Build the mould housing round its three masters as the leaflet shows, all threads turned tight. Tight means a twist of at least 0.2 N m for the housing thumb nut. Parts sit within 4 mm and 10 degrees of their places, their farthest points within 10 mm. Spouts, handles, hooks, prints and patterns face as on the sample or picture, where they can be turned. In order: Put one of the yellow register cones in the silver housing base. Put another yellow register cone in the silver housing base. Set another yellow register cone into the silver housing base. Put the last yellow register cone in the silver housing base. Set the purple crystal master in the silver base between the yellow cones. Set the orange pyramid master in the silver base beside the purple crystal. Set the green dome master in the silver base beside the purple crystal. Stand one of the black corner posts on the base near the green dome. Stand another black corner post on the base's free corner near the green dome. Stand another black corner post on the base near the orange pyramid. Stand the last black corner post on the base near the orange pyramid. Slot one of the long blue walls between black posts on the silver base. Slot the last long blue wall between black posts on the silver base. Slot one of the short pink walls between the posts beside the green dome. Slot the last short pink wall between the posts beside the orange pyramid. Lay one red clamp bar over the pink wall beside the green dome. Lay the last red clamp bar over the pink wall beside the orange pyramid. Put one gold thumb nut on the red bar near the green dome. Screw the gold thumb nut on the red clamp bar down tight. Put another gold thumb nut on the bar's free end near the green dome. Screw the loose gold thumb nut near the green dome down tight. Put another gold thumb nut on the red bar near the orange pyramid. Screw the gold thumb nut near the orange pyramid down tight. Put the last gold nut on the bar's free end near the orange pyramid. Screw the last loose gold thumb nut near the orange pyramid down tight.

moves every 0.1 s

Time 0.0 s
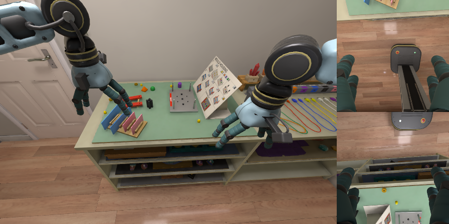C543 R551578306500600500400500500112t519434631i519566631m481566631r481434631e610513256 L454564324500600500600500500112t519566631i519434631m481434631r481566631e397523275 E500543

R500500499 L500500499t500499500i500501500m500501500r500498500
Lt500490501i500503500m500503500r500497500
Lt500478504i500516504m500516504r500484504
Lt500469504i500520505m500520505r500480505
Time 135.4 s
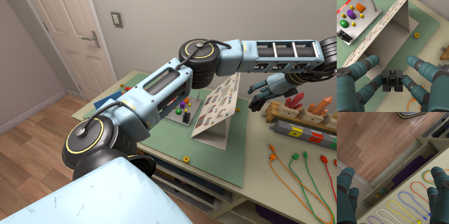C545 R627584214500600500465500594112t519434631i519566631m481566631r481434631e587524148 L588578355490587548598500521040t519528631i519472631m481479632r481521632e517537329 E556545

L494459549501511500500
L490465554501511500500
L486471556501511500500
L482479558501511499500
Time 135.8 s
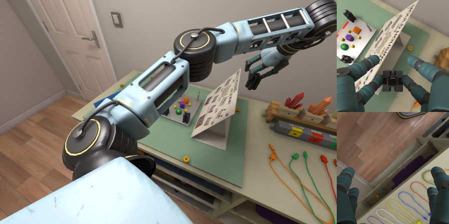C545 R627584214500600500465500594112t519434631i519566631m481566631r481434631e587524147 L586565374496587549600500507040t519528631i519472631m481479632r481521632e514533330 E556545

L478485560501511499500
L473494560501511499500
L470501558501511500500
L467509555501512500500
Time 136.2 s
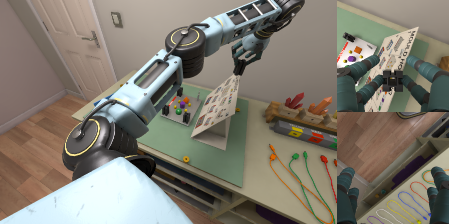C545 R627584213500600500465500594112t519434631i519566631m481566631r481434631e587524147 L578562395503587549600500493040t519528631i519472631m481479632r481521632e509533334 E556545

L464516552501512500500
L462524548501511500500
L462531543500511499500
L463539537500511499500
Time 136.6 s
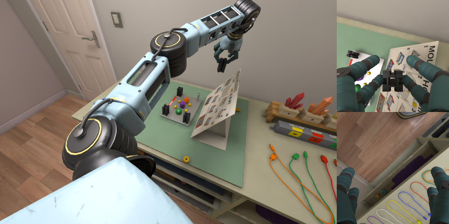C545 R627584213500600500465500594112t519434631i519566631m481566631r481434631e588524147 L565570412510587548598500479040t519528631i519472631m481479632r481521632e499538341 E556545

L465544531500511499500
L469550524501511500500
L473554518500511500500
L479558512500511500500
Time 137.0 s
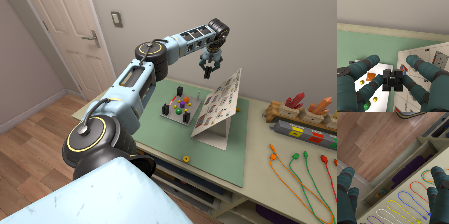C545 R627584213500600500465500594112t519434631i519566631m481566631r481434631e588524147 L555587422517587547594500466040t519528631i519472631m481479632r481521632e486546347 E556545

L484559508500511500500
L490551504500509500500
L494539502500507500500
L497522499
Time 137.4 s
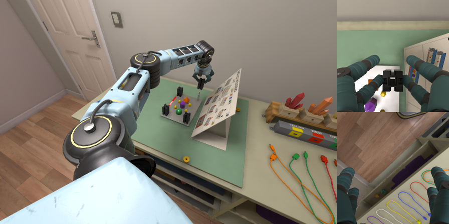C545 R627584213500600500465500594112t519434631i519566631m481566631r481434631e588524147 L551606425522587544589500455040t519528631i519472631m481479632r481521632e482554349 E556545

L499510498
hold
hold
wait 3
L500498498
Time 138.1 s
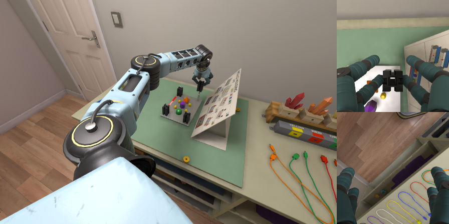C545 R627584213500600500465500594112t519434631i519566631m481566631r481434631e588524147 L551609425523587544589500454040t519528631i519472631m481479632r481521632e481555349 E556545

hold
L500498498
hold
hold
L499502498
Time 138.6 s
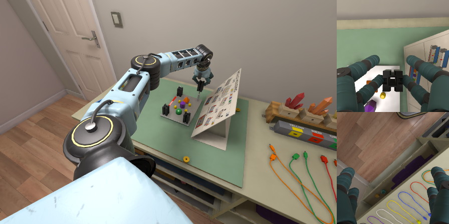C545 R627584213500600500465500594112t519434631i519566631m481566631r481434631e588524147 L551608425523587544589500454040t519528631i519472631m481479632r481521632e481555349 E556545

L499506497501500500500
L499509497
L499509498
L498509499
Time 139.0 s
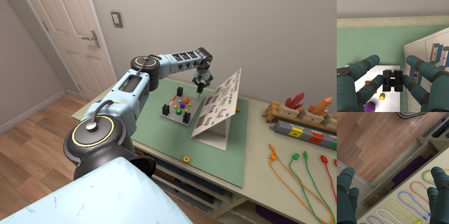C545 R627584213500600500465500594112t519434631i519566631m481566631r481434631e588524147 L551612424523587545589500454040t519528631i519472631m481479632r481521632e481556349 E556545

L499509499
L499510499
L499509499
L499509499
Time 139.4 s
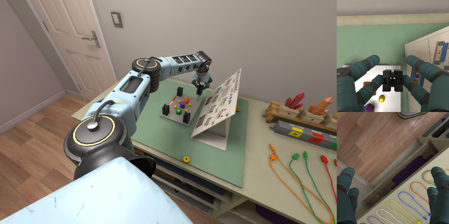C545 R627584213500600500465500594112t519434631i519566631m481566631r481434631e588524147 L551615424523587545589500454040t519528631i519472631m481479632r481521632e481557349 E556545

L499510499
L499513498
L499516498
L499518499
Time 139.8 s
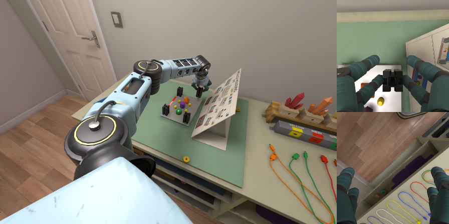C545 R627584213500600500465500594112t519434631i519566631m481566631r481434631e588524147 L551621424523587545589500454040t519528631i519472631m481479632r481521632e482559349 E556545

L499519499
L499518499
L499517499
L500514499
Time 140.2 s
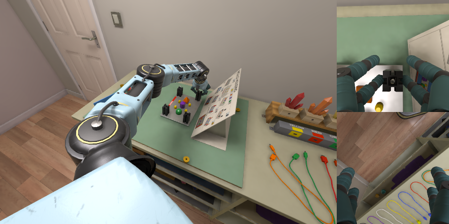C545 R627584213500600500465500594112t519434631i519566631m481566631r481434631e588524147 L551627424523587545589500454040t519528631i519472631m481479632r481521632e484562348 E556545

L500510498
L499506498
L499504499
hold
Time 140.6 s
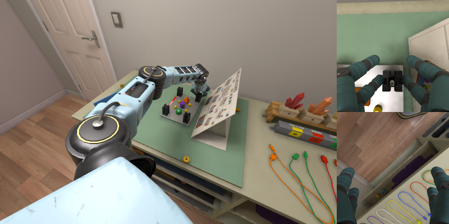C545 R627584213500600500465500594112t519434631i519566631m481566631r481434631e588524147 L551630424523587545589500454040t519528631i519472631m481479632r481521632e485563348 E556545

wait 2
Lm500507498r500493498
Lm500502499r500498499
Lt500501500i500499500m500499500r500501500
Lt500504500i500496500m500497500r500503500
Lt500506500i500494500m500495500r500505500
Lt500502500i500497500m500488499r500512499
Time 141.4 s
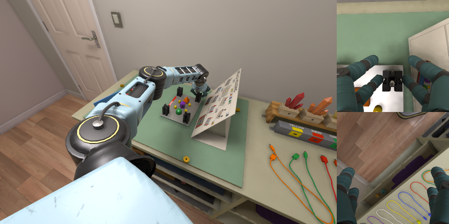C545 R627584213500600500465500594112t519434631i519566631m481566631r481434631e588524147 L551630424523587545589500454046t519531631i519469631m481476632r481524632e485564348 E556545

Li500501500m500492499r500508499
Lt500498500i500501500m500496499
L499497498i500501500m500500499r500501499
L499490498
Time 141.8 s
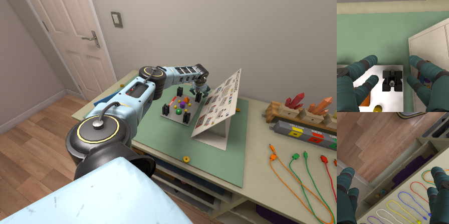C545 R627584213500600500465500594112t519434631i519566631m481566631r481434631e588524147 L551630424523587545589500454046t519531631i519469631m481469631r481531631e485564348 E556545

L499480499r500499500
L499465499
L499456499e494480503
L499456499e495480502
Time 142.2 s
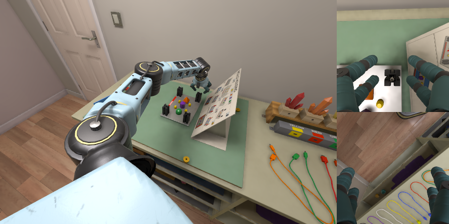C545 R627584213500600500465500594112t519434631i519566631m481566631r481434631e588524147 L551622424523587545589500454046t519531631i519469631m481469631r481531631e482559348 E556545

L499465499
L499479499
L499490499
hold
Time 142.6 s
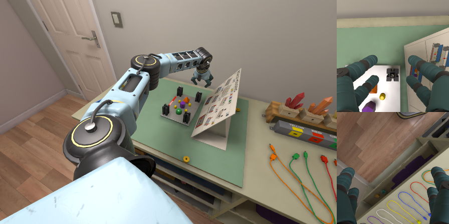C545 R627584214500600500465500594112t519434631i519566631m481566631r481434631e588524147 L551611424523587545589500454046t519531631i519469631m481469631r481530631e481555349 E556545

hold
hold
B501500504
B503501515
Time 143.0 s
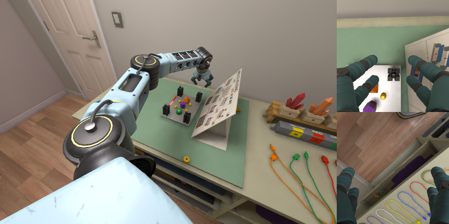C545 R627584214500600500465500594112t519434631i519566631m481566631r481434631e587524147 L551610424523587545589500454046t519531631i519469631m481469631r481530631e481555349 E556545

B507503532
B511504547
B514505559
B515506566
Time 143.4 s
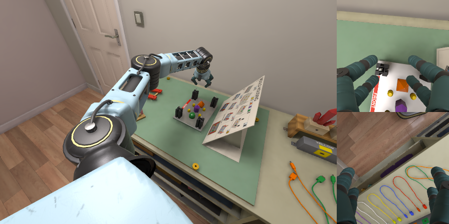C545 R627584214500600500465500594112t519434631i519566631m481566631r481434631e585524144 L551611424523587545589501454045t519531631i519469631m481469631r481530631e484555348 E556545

B515506569
B514506566
L498498498 B513505559
B511504549
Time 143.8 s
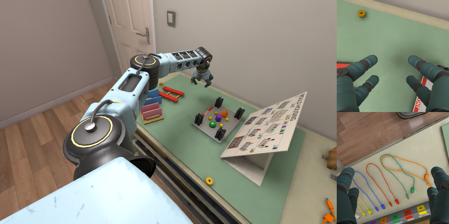C545 R627584213500600500465500594112t519434631i519566631m481566631r481434631e586524145 L551611424523587544589500454045t519531631i519469631m481469631r481530631e483555348 E556545

B508503535
B504502518
B502500510
B504499517
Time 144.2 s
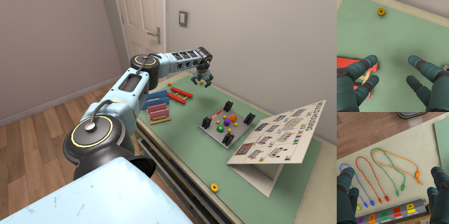C545 R627584213500600500465500594112t519434631i519566631m481566631r481434631e588524147 L551611424523587544589500454045t519531631i519469631m481469631r481530631e480555348 E556545

B508499533
B511500548
B514500559
B516500566
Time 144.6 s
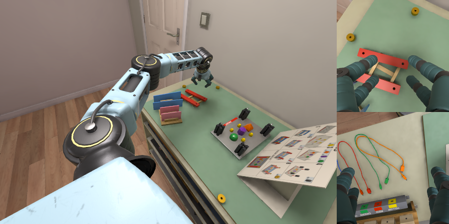C545 R627584214500600500465500594112t519434631i519566631m481566631r481434631e588524148 L551611424523587545589501454045t519531631i519469631m481469631r481530631e481555349 E556545

B517500569
B516500566
B514499558
B510499546
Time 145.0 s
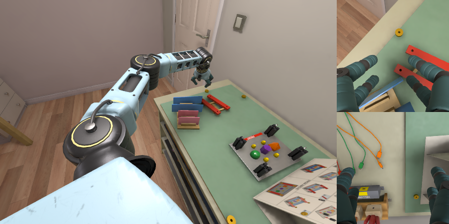C545 R627584213500600500465500594112t519434631i519566631m481566631r481434631e588524147 L551611424523587544589500454045t519531631i519469631m481469631r481530631e481555348 E556545

B507500531
B504500515
hold
hold
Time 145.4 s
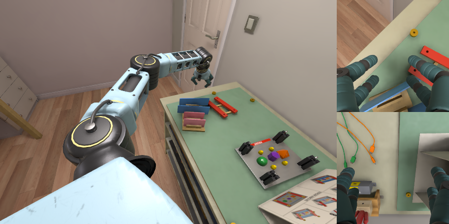C545 R627584213500600500465500594112t519434631i519566631m481566631r481434631e588524147 L551611424523587544589500454045t519531631i519469631m481469631r481530631e481555348 E556545

B500500500 E499500
E486500
E458500
E427500
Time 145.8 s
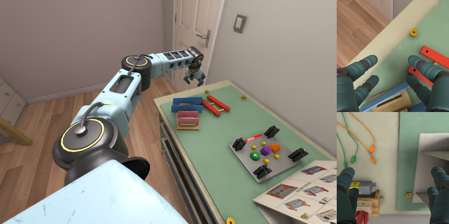C545 R628584225500600500456500590112t519434631i519566631m481566631r481434631e595524156 L533611428518587546593500463045t519531631i519469631m481469631r481530631e470555346 E550545

E405500
E404500
E425500
hold
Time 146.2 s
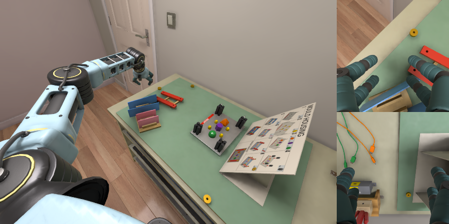C545 R622584269500600500428500570112t519434631i519566631m481566631r481434631e615524192 L463611427502587550600500496045t519531631i519469631m481469631r481530631e432555329 E531545

hold
hold
hold
hold
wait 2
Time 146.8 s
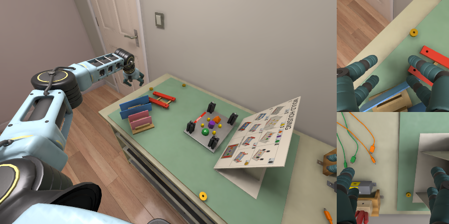C545 R619584277500600500424500565112t519434631i519566631m481566631r481434631e617524200 L450611424498587550600500503045t519531631i519469631m481469631r481530631e425555324 E527545

L500501489499509500500t500489500i500511500m500511500r500489500
L500503478497519500500t500487500i500512500m500512500r500488500
L500506466495531501500t500488500i500512500m500512500r500488500
L501508459494538501500t500495498i500506498m500506498r500493498
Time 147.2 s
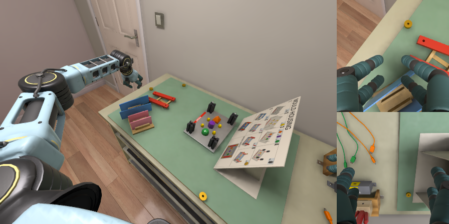C545 R619584277500600500424500565112t519434631i519566631m481566631r481434631e617524200 L450612419505588548599501489026t519520631i519478631m481478631r481521631e418555321 E527545

L502509454494544502500t500488495i500518493m500518493r500481493
L502511452494546503500t500496499i500505499m500505499r500494499
L503512451494548504500t500491498i500512496m500512496r500488496
L503513452494547504500t500506502i500494503m500494503r500508503
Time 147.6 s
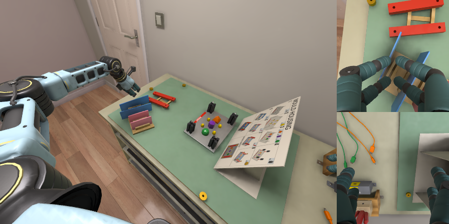C545 R619584277500600500424500565112t519434631i519566631m481566631r481434631e617524200 L452616402525591532576502435005t519511629i519490628m481490628r481508628e408556314 E527545

L503512459495540504500t500506502i500493503
L502512469496531503500
L501508482497519502500m500496502
hold
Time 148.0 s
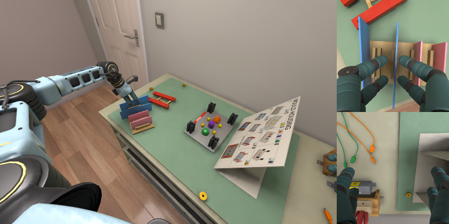C545 R619584277500600500424500565112t519434631i519566631m481566631r481434631e617524200 L452620390531594517546501411016t519516631i519484631m481485630r481515631e405557311 E527545

L501500497
hold
hold
L501508498i500501500m500501500
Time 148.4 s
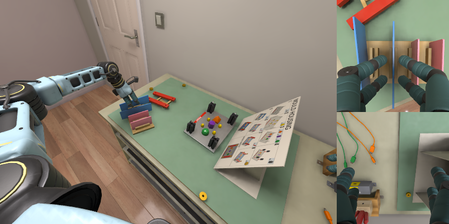C545 R619584277500600500424500565112t519434631i519566631m481566631r481434631e617524200 L453621389531594515542500409017t519516631i519484631m481483631r481516631e405557312 E527545

L501517498t500496499i500507498m500508498r500493498
L502524498t500500501i500501500m500501500r500500501
L501525498t500494498i500508497m500509497r500492497
L501522498t500500501i500498501m500498501r500501501
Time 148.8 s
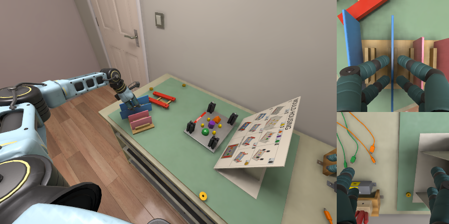C545 R619584277500600500424500565112t519434631i519566631m481566631r481434631e617524200 L453629389531594514542500409008t519513630i519489629m481489630r481512630e406559312 E527545

L500518499t500501500
L500512499
L499507499
L499503499m500499500
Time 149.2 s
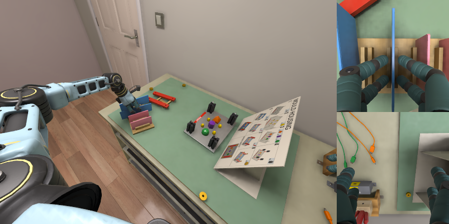C545 R619584277500600500424500565112t519434631i519566631m481566631r481434631e617524200 L453633389531594515542500409014t519515631i519485631m481486631r481514631e407561313 E527545

Lr500501500
hold
hold
Lt500496500i500505500m500505500r500495500
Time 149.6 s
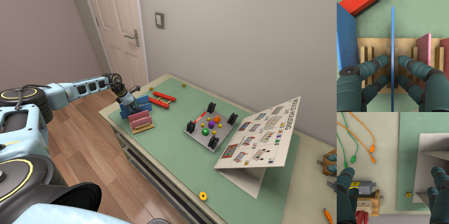C545 R619584277500600500424500565112t519434631i519566631m481566631r481434631e617524200 L453634389531594515542500409014t519515631i519485631m481486631r481515631e407561313 E527545

Lr500495500
Lt500496500i500505500m500505500r500495500
Lt500496500i500505500m500505500r500495500
Lt500496500i500505500m500505500r500495500
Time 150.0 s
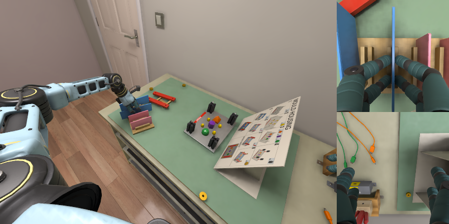C545 R619584277500600500424500565112t519434631i519566631m481566631r481434631e617524200 L453633389531594515542500409003t519510631i519491631m481491631r481509631e407561313 E527545

Lt500496500i500505500m500505500r500499500
Lt500497498i500506497m500507497r500494497
Lt500488493i500520488m500521488r500479488
Lt500479487i500531477m500532477r500467477
Lt500477485i500534474m500535473r500464473
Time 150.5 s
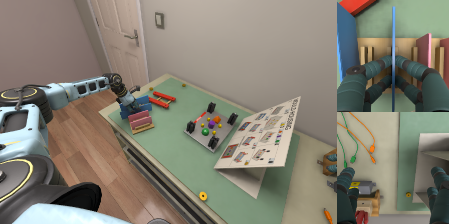C545 R619584277500600500424500565112t519434631i519566631m481566631r481434631e617524200 L453634389531594515542500409000t519508630i519494631m481494631r481508631e407561313 E527545

Lt500478486i500533475m500534474
Lt500478487r500465474
L500495498
L500487498
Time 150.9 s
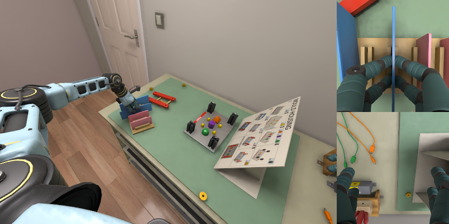C545 R619584277500600500424500565112t519434631i519566631m481566631r481434631e617524200 L453634389531594515542500409000t519507629i519494630m481494631r481508630e407561313 E527545

L502474498
L505459498500498500500e496487498
L515453497500496500500
L530459495500494500500
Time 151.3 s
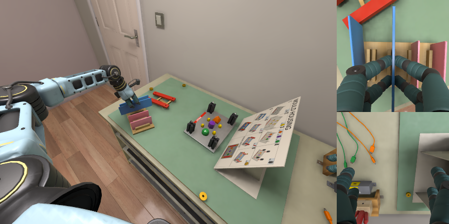C545 R619584277500600500424500565112t519434631i519566631m481566631r481434631e617524200 L454624389531594515543501410000t519507629i519494630m481494631r481507630e405557312 E527545

L545472493500494500500
L556485492500494500500
L561494491500494500500
L562498490500494499500
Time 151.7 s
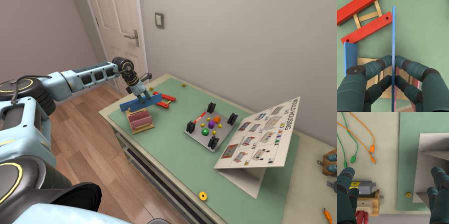C545 R619584277500600500424500565112t519434631i519566631m481566631r481434631e617524200 L470615387529594517550501413000t519507629i519494630m481494631r481507630e410556316 E527545

L562499490500494499500e530496519
L561499490500494499500
L561499490500493500500
L561499490500493500500
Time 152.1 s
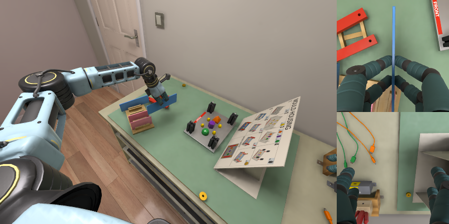C545 R619584277500600500424500565112t519434631i519566631m481566631r481434631e617524200 L492615384528594519557500418000t519507629i519494630m481494631r481507630e422554323 E527545

L561499490501494500500
L561499490501494499500
L561499490500494499500
L561499490500493499500
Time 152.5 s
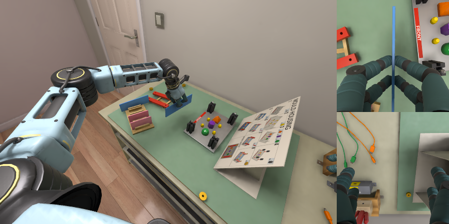C545 R619584277500600500424500565112t519434631i519566631m481566631r481434631e617524200 L517615381526594522564500423000t519507629i519494630m481494631r481507630e438554328 E527545

L561499490500493499500
L561499490501494500500
L556499491501494500500
L546499492501495499500
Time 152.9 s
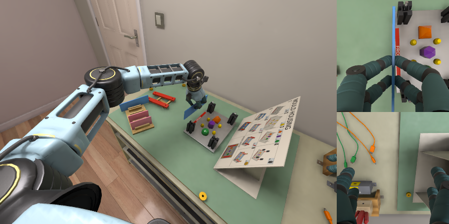C545 R619584277500600500424500565112t519434631i519566631m481566631r481434631e617524200 L536615378524594523569500428000t519507629i519494630m481494631r481507630e458555328 E527545

L531499494
L515499497
hold
hold
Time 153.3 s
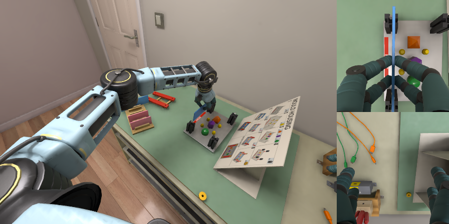C545 R619584277500600500424500565112t519434631i519566631m481566631r481434631e616524200 L547615377524594525572500431000t519507629i519494630m481494631r481507630e466555327 E527545

hold
hold
Lt500479488m500534473
hold
L497499500
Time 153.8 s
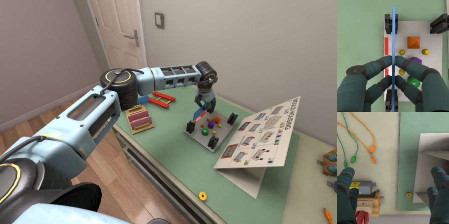C545 R619584277500600500424500565112t519434631i519566631m481566631r481434631e617524200 L547615377524594525572500431000t519507629i519494630m481494631r481508630e466555327 E527545

hold
L497499500
hold
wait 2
L499500500500499500500
